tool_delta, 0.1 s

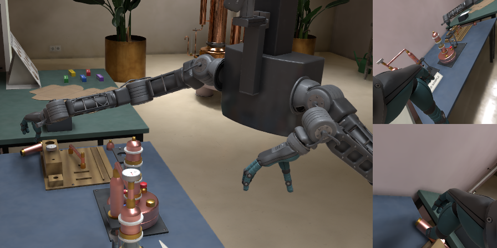R -602 747 1798, -25 93 28, -78 -36 51, 47, tips 15 16 125, 24 77 125, 6 78 125, -10 40 66. L 254 594 1149, 0 100 0, 99 0 -16, 96, tips 15 12 123, 21 -106 124, 4 -106 125, -13 -107 122. Base. Camera 851, 2 35 94, 100 -5 0

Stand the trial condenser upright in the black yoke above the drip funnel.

R483514539499496513501t500500499i500500500m500500500r500500499 L500500500 B500500500
